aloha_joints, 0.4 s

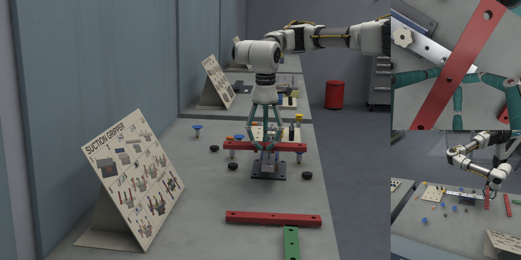R joints 82 71 -86 114 -95 90 159, 404 -305 155, -4 -4 -100, 43 90 -5, 28, tips 0 -33 199, 11 10 197, -10 10 197. Torso joints 453. Base. Camera 969 981 603, -25 -93 -27, -97 26 0
[1.424, 1.235, -1.510, 1.987, -1.658, 1.575, 2.767, 0.16, 0.000, -0.033, 0.199, 0.011, 0.010, 0.197, -0.010, 0.010, 0.197, 0.453, 0.000, 0.000, 0.000]

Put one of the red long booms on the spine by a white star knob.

[1.399, 1.326, -1.511, 2.066, -1.691, 1.533, 2.777, 0.08, 0.000, -0.001, 0.190, 0.011, -0.011, 0.193, -0.009, -0.012, 0.192, 0.453, 0.000, 0.000, 0.000]
